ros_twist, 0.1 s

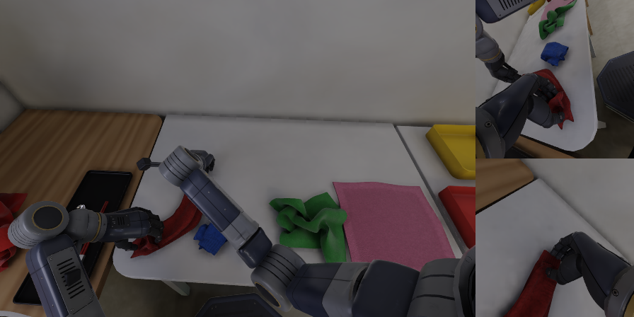R 514 83 782, 0 0 -100, 99 -16 0, 28, tips 15 25 124, 21 69 125, 4 68 125, -12 68 122, -28 70 109. L 319 212 784, 1 -1 -100, -33 94 -1, 41, tips 15 -19 124, 21 -75 125, 4 -74 126, -13 -75 122, -28 -76 109. Base. Head -6 52. Camera 108 -6 1371, 62 -6 -78, -10 -100 0

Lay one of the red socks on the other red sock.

right_twist: {linear: {x: 0.043, y: -0.014, z: -0.003}, angular: {x: 0.00, y: 0.00, z: 0.00}}
right_gripper: {position: 0.028}
right_thumb: {thumb_x: 0.000, thumb_y: 0.000, thumb_z: 0.000}
right_index: {index_x: 0.000, index_y: 0.000, index_z: 0.000}
right_middle: {middle_x: 0.000, middle_y: 0.000, middle_z: 0.000}
right_ring: {ring_x: 0.000, ring_y: 0.000, ring_z: 0.000}
right_little: {little_x: 0.000, little_y: 0.000, little_z: 0.000}
left_twist: {linear: {x: -0.003, y: 0.016, z: 0.004}, angular: {x: -0.03, y: 0.00, z: 0.14}}
left_gripper: {position: 0.041}
left_thumb: {thumb_x: 0.000, thumb_y: 0.000, thumb_z: 0.000}
left_index: {index_x: 0.000, index_y: 0.000, index_z: 0.000}
left_middle: {middle_x: 0.000, middle_y: 0.000, middle_z: 0.000}
left_ring: {ring_x: 0.000, ring_y: 0.000, ring_z: 0.000}
left_little: {little_x: 0.000, little_y: 0.000, little_z: 0.000}
cmd_vel: {linear: {x: 0.000, y: 0.000}, angular: {z: 0.00}}
head: {pan: 0.00, tilt: 0.00}
